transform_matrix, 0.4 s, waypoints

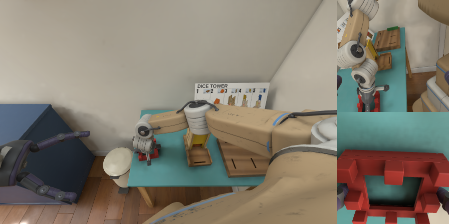R 452 -124 17, 33 -11 -94, 31 95 0, 101, tips 0 -59 146, 0 58 147. L 321 84 367, -29 -86 -43, -89 41 -22, 126, tips 0 75 146, 0 -74 147. Base. Camera 87 -39 693, 60 -35 -72, -50 -86 0
right matrix: -0.892 0.309 0.330 0.452 0.288 0.951 -0.110 -0.124 -0.348 -0.003 -0.938 0.017; gripper: 0.101; thumb: 0.000 -0.059 0.146; index: 0.000 0.058 0.147
left matrix: -0.359 -0.888 -0.289 0.321 -0.316 0.406 -0.857 0.084 0.878 -0.216 -0.426 0.367; gripper: 0.126; thumb: 0.000 0.075 0.146; index: 0.000 -0.074 0.147
base: 0.000 0.000 0.000

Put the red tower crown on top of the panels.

right matrix: -0.891 0.312 0.329 0.452 0.292 0.950 -0.111 -0.123 -0.347 -0.003 -0.938 0.054; gripper: 0.082; thumb: 0.000 -0.034 0.147; index: 0.000 0.020 0.145
left matrix: -0.360 -0.887 -0.288 0.321 -0.317 0.407 -0.857 0.084 0.878 -0.217 -0.428 0.367
